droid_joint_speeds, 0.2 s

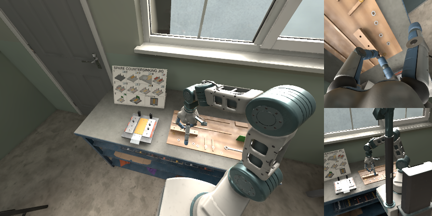R joints 37 -81 13 113 0 54 -55, 438 141 117, 0 0 -100, -16 99 0, 8, tips 0 -13 157, 104 0 153, 0 14 157, -104 0 153. Torso joints 578. Base. Camera 17 182 728, 65 16 -74, 24 -97 0

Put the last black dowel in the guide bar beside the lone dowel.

[-0.18, -0.28, 0.42, -0.63, -0.01, 0.21, 0.46, 1.00, 0.000, 0.013, -0.008, -0.010, 0.000, 0.007, 0.000, -0.015, -0.009, 0.006, 0.000, 0.002, 0.000, 0.000, 0.000, 0.00]
